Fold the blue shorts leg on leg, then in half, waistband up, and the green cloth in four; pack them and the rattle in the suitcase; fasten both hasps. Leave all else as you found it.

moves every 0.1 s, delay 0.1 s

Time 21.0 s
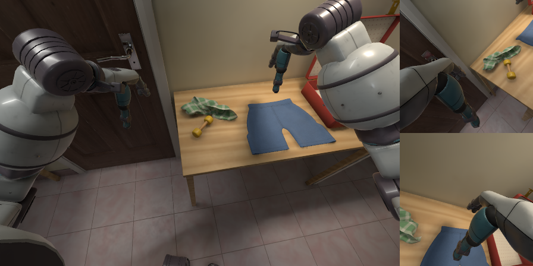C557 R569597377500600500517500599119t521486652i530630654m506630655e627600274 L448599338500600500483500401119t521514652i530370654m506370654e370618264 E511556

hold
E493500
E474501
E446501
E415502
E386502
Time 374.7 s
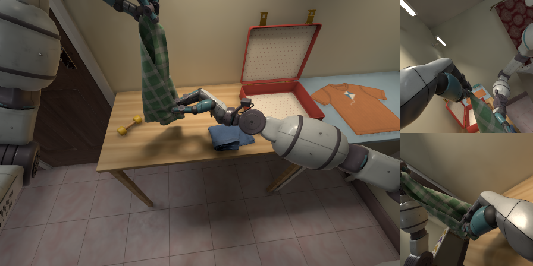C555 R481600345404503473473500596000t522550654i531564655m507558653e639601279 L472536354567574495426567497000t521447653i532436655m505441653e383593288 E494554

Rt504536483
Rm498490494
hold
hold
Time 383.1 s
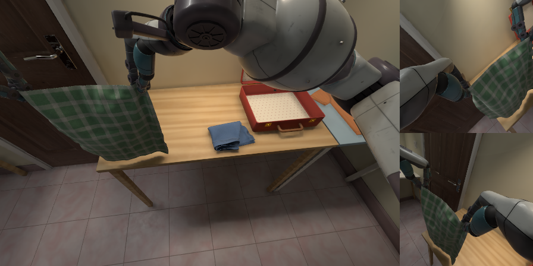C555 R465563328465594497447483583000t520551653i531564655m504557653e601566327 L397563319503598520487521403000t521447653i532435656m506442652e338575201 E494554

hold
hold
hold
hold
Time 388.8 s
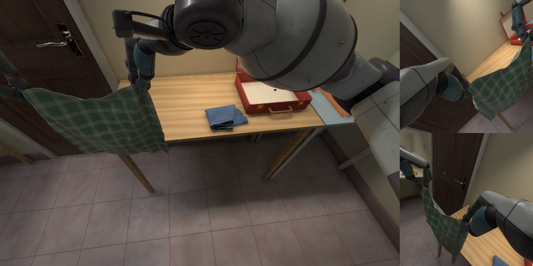C555 R465563328465594497447483583000t520551653i531564655m504557653e602566327 L397563319503598520487521403000t520447653i532436656m505441652e338575201 E494554

hold
hold
hold
hold
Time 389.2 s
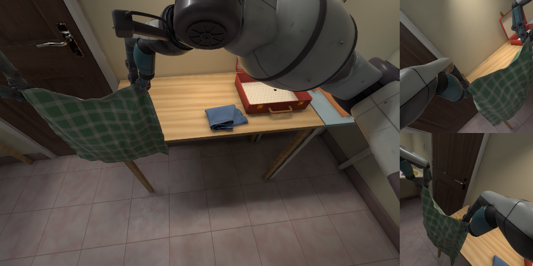C555 R465563328465594497447483583000t520551653i531564655m504557653e602566327 L397563319503598520487521403000t520447653i532436656m505442652e338575201 E494554

hold
hold
hold
hold
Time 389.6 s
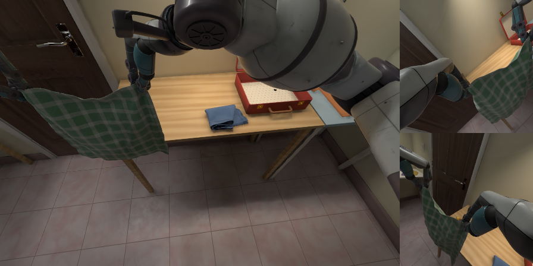C555 R465563328465594497447483583000t520551653i531564655m504557653e602566327 L397563319503598520487521403000t520447653i532436656m505442652e338575201 E494554

hold
hold
hold
hold
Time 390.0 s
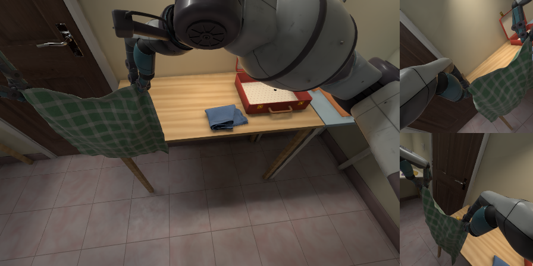C555 R465563328465594497447483583000t520551653i531564655m504557653e602566327 L397563319503598520487521403000t520447653i532436656m505442652e338575201 E494554

hold
hold
hold
hold
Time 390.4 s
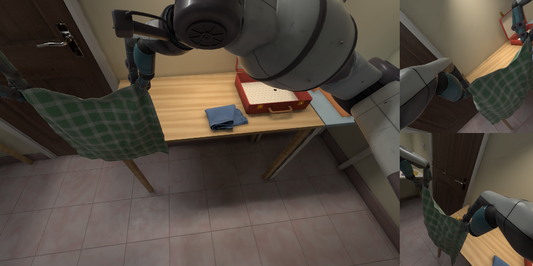C555 R465563328465594497447483583000t520551653i531564655m504557653e602566327 L397563319503598520487521403000t520447653i532436656m505442652e338575201 E494554

hold
hold
hold
hold
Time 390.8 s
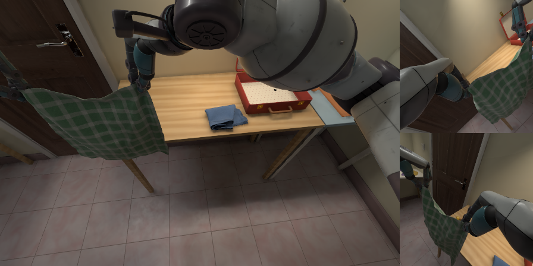C555 R465563328465594497447483583000t520551653i531564655m504557653e602566327 L397563319503598520487521403000t520447653i532436656m505442652e338575201 E494554

hold
hold
hold
hold
hold
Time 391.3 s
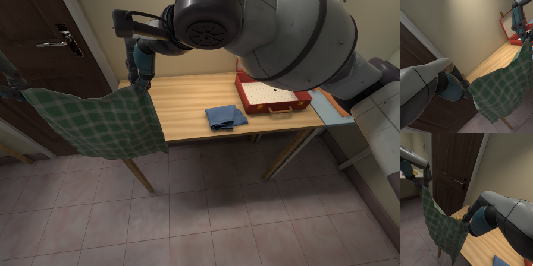C555 R465563328465594497447483583000t520551653i531564655m504557653e602566327 L397563319503598520487521403000t520447653i532436656m505442652e338575201 E494554

hold
hold
hold
hold
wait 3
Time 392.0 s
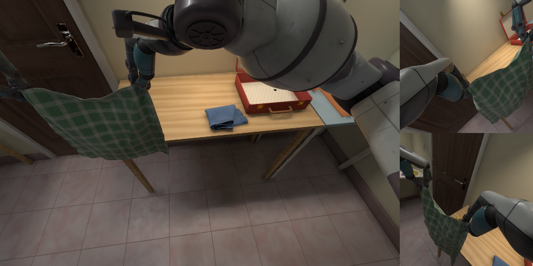C555 R465563328465594497447483583000t520551653i531564655m504557653e602566327 L397563319503598520487521403000t520447653i532436656m505442652e338575201 E494554

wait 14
R500503500 L500502500500500501500
R501506500500501500500 L500503500500499503500
R501508501500502500500 L501505500500498504500
R501509501500502500500 L501505500501498504500
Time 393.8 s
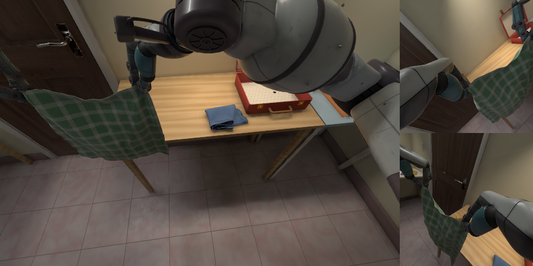C555 R465565328465594498448483584000t520551653i531564655m504557653e602567326 L397565319499598520488520403000t520447653i532436656m505442652e338573200 E494554

R501510501500502501500 L500507500501499504500
R501511502500502501500 L500507501500499505500
R501512503500503500500 L500508501500498505500
R501511504500503500500 L500507501501498506500
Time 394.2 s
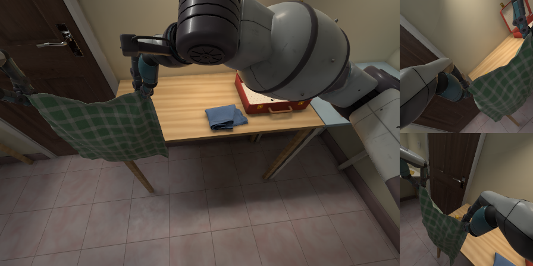C555 R465570329465593499451482585000t520551653i531564655m504557653e603571325 L397568319492597521489520403000t520447653i532436656m506442652e337571200 E494554

R500511504500503500500 L500509502501498506500
R501510505500503500500 L500509503500497506500
R501510505500503501500 L500509503500497507500
R501509506500503501500 L501509503501498507500
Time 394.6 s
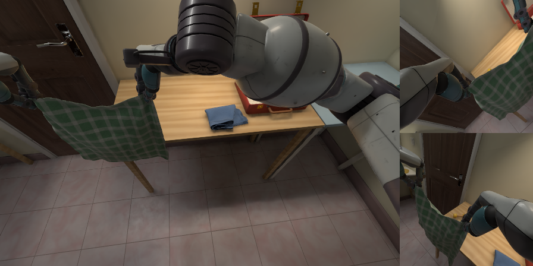C555 R466574331464593500455482588000t520551653i531564655m504557653e603574324 L396571320482596520491519402000t520447653i532436656m506442652e335564200 E494554

R500508507 L501509504501498507500
R499507508500502500500 L499509504500498507500
R500507509e502501498 L499508505500498507500e496482508
R500507511500502500500e503501498 L499509506501497506500e499499513
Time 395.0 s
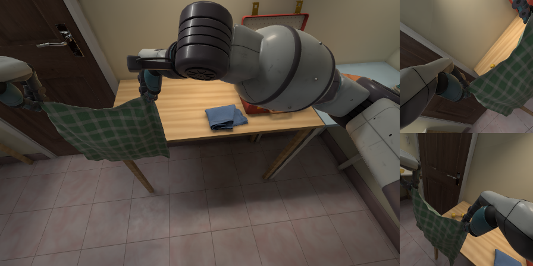C555 R465578335464593501457483589000t520551653i531564655m504557653e604576323 L396575322471594520492518402000t520447653i532436656m506442652e333555203 E494554

R500507512500502501500e502503498 L499508509501497505500e502514517
R499506512 L498508511500498505500
R499505512500501500500 L498507514500499505500
R499504513500502500500 L498507516500498506500
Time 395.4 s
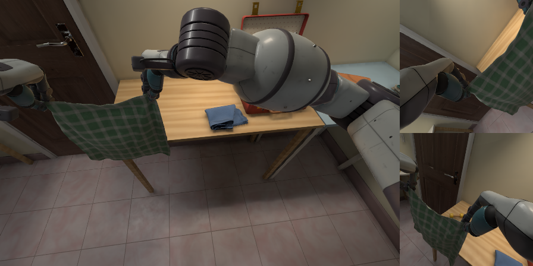C555 R465580340463593502459482590000t520551653i531564655m504557653e604577322 L395578327464591519494518402000t520447653i532436656m506442652e335563211 E494554

R499503512 L498506517500498505500
R499502512500501501500 L499506517500499505500
R499501511500501501500 L499505515500499504500
R499501510 L499504514500498504500
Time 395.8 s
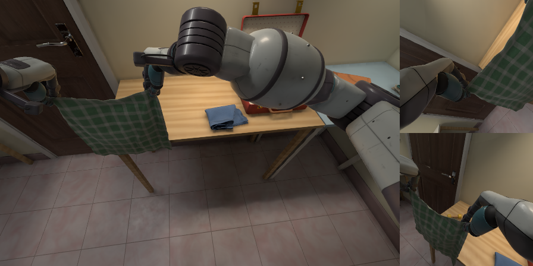C555 R464581345463593502461483590000t520551653i531564655m504557653e604578322 L394581334457589518495517402000t520447653i532435656m506442652e339574221 E494554

R500501509500501500500 L498503512500498504500
R500501507 L499504511
R500500504 L500502506
L500500502500500501500
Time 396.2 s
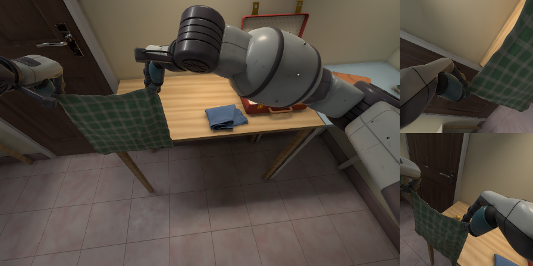C555 R464582348463593502462483591000t520551653i531564655m504557653e603578322 L393582338454587517496517402000t520447653i532435656m506442652e341578226 E494554

hold
L500500499
hold
L500500500
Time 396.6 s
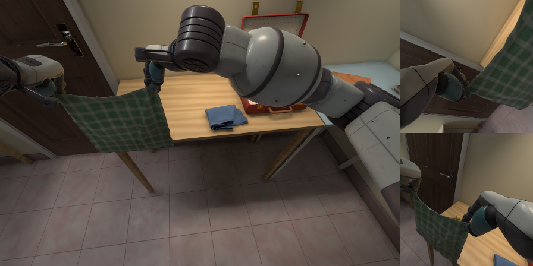C555 R464581348463593502462483591000t520551653i531564655m504557653e603578322 L393582338454587517496517402000t520447653i532435656m506442652e341578226 E494554

hold
hold
hold
hold
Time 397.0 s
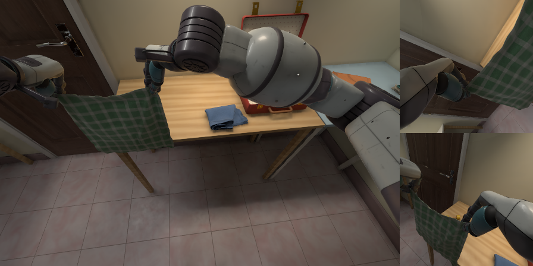C555 R464581348463593502462483591000t520551653i531564655m504557653e603578322 L393582338454587517496517402000t520447653i532435656m506442652e341578226 E494554

hold
hold
hold
R499497500 L498499501
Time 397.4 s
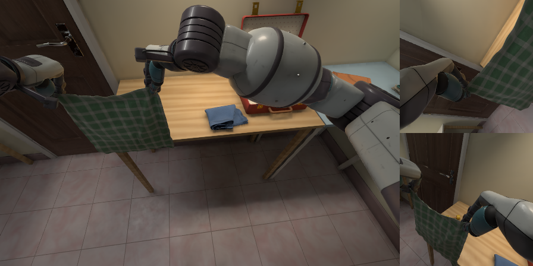C555 R464581348463593502462483591000t520551653i531564655m504557653e603578322 L393582338454587517496517402000t520447653i532435656m506442652e341578226 E494554

R498494501 L496497501
R497492502 L495495501
R497491502 L495495501
R498491501e498492504 L495496501
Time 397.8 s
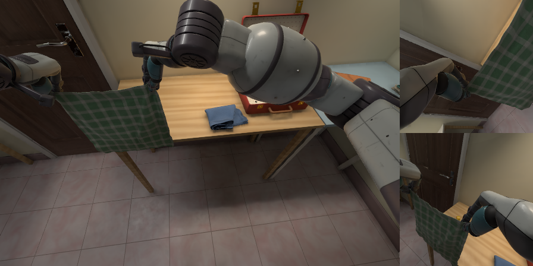C555 R463578349463593502462483591000t520551653i531564655m504557653e602576324 L391580339454587517496517402000t520447653i532435656m506442652e340577226 E494554

R498493501 L496497501
R499498503 L498500503
R499503506 L499503506
R499505508 L499505508
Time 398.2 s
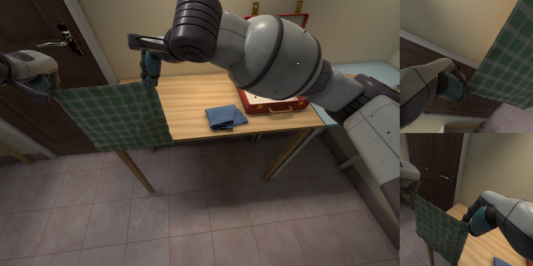C555 R463577350463593502462483591000t520551653i531564655m504557653e601575324 L390580340454587517496517402000t520447653i532435656m506442652e340577226 E494554

R499506508 L499506508
R499507509 L499507509
R499508510 L499508510
R499509511 L499509511e502503504
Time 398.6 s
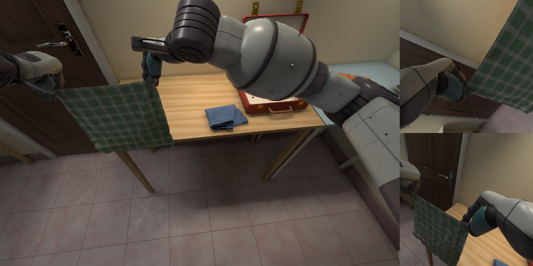C555 R462580354463593502462483591000t520551653i531564655m504557653e601576324 L390583344454587517496517401000t520447653i532435656m506442652e342579228 E494554

R499510512 L499510511
R499510512 L498510512
R498511512 L499511512
R499512513 L499512513
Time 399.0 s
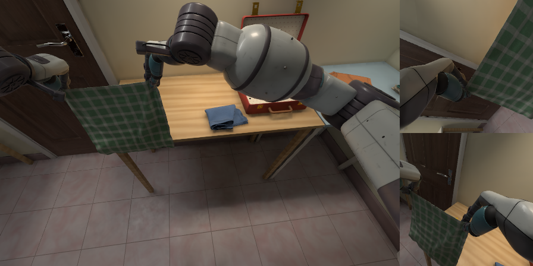C555 R461585359463593502462483591000t520551653i531564655m504557653e601578323 L389587349454587516496516401000t520447653i532435656m506442652e343582231 E494554

R499512513 L499512513
R499512514e500503499 L498512513501500500500
R498513514e500503499 L498512513
R499513514e499504498 L498513513
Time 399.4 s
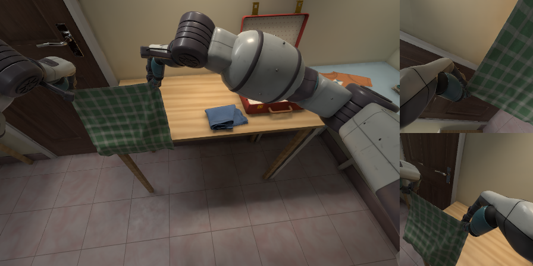C555 R461590365463593502462483591000t520551653i531564655m504557653e601580323 L388593355454587517496517402000t520447653i532435656m506442652e345585233 E494554

R499513513e499506498 L499514513
R499513513e499505498 L499513513
R499513512e498505499 L499513513
R499512512e498505499 L498512512
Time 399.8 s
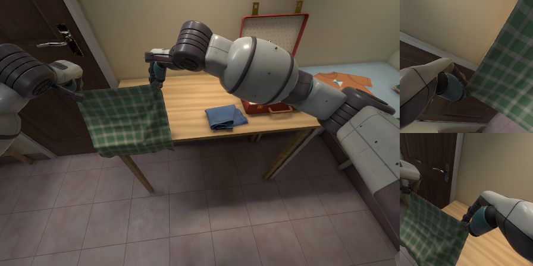C555 R460596371463593502462483591000t520551653i531564655m504557653e600582322 L387598361454587517496517402000t520447653i532435656m506442652e348589235 E494554

R499514511e498506499 L498514511
R498511511e498504499 L499511511
R499511510 L499512510
R499510509 L499511509
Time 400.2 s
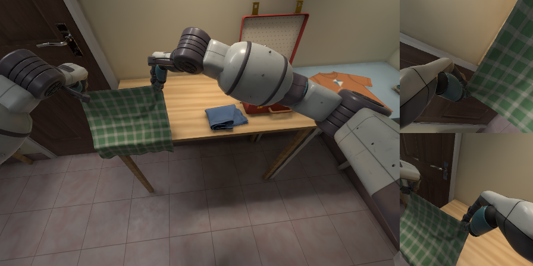C555 R459601375463593502462483591000t520551653i531564655m504557653e599584322 L387604366454587517496517402000t520447653i532435656m506442652e350592237 E494554

R499511508 L499511508
R499509508 L499509507
R500508507 L499508506
R500507506 L500507506
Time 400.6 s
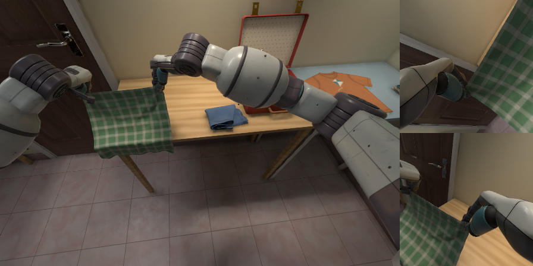C555 R459605379463593502462483591000t520551653i531564655m504557653e598586321 L386608369454587517496517402000t520447653i532435656m506442652e351594239 E494554

R499506505 L500506505
hold
hold
hold
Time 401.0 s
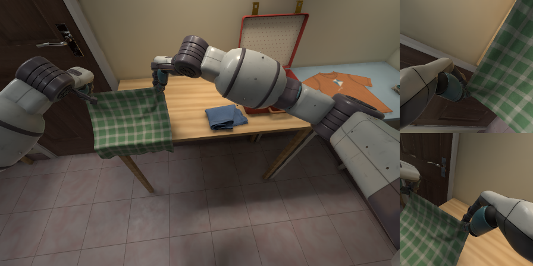C555 R459607380463593502462483591000t520551653i531564655m504557653e597586321 L386609370454587517496517402000t520447653i532435656m506442652e352595239 E494554

L500500500
hold
hold
R500501500
hold
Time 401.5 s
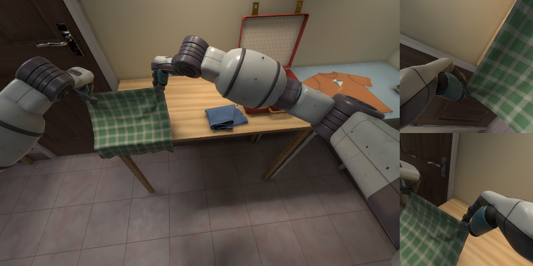C555 R459607380463593502462483591000t520551653i531564655m504557653e597586321 L386609370454587517496517402000t520447653i532435656m506442652e352595239 E494554

hold
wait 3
R500499502 L499499502
R500498505 L499499504
R499497507 L499498507
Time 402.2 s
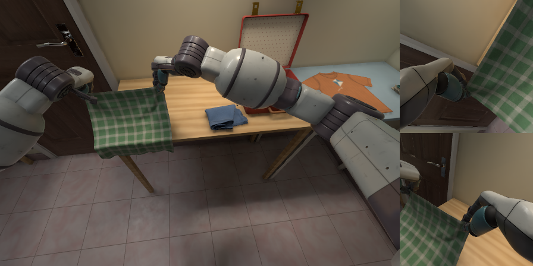C555 R459606381463593502462483591000t520551653i531564655m504557653e597586321 L386609371454587517496517402000t520447653i532435656m506442652e352595240 E494554

R499497508 L499497508
R499497509 L499496509
R499497510 L499497510
R499496510 L499497511
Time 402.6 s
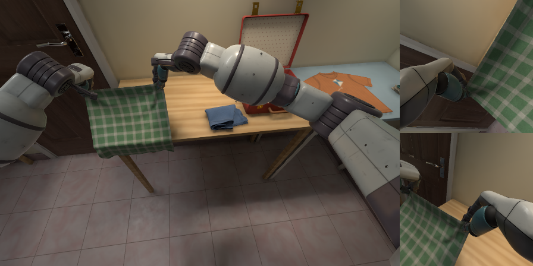C555 R458605385463593502462483591000t520551653i531564655m504557653e596585322 L385608375454587517496517402000t520447653i532435656m506442652e354595243 E494554

R499496511e497494504 L499496511
R499496511e497493504 L499495511
R499496511 L499496511
R499496511 L499496510
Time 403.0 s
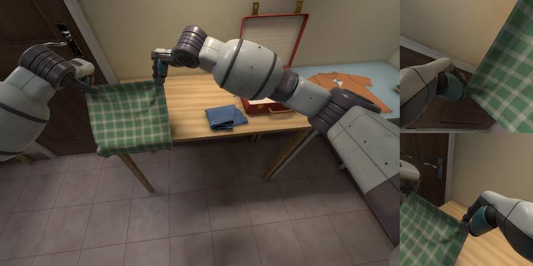C555 R458604390463593502462483591000t520551653i531564655m504557653e594583324 L385606380454587517496517402000t520447653i532435656m506442652e356596248 E494554

R499497510 L498497510
R499497509 L499497509
R499497508 L499497508
R499497507 L499497507
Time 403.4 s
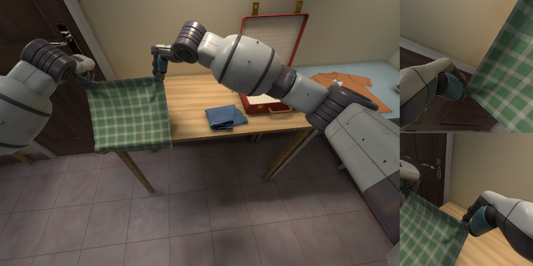C555 R457602394463593502462483591000t520551653i531564655m504557653e592582325 L384605384454587517496517402000t520447653i532435656m506442652e357596251 E494554

R499498505 L499497505
R500499503 L500499503
hold
hold
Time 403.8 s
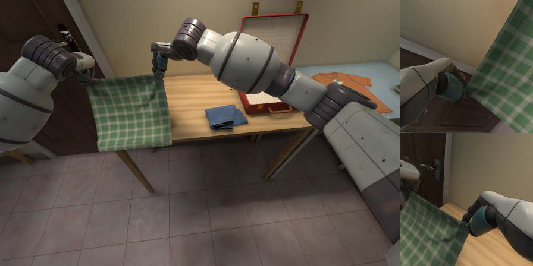C555 R457602395463593502462483591000t520551653i531564655m504557653e591581325 L384604385454587517496517402000t520447653i532435656m506442652e358596252 E494554

hold
hold
hold
hold
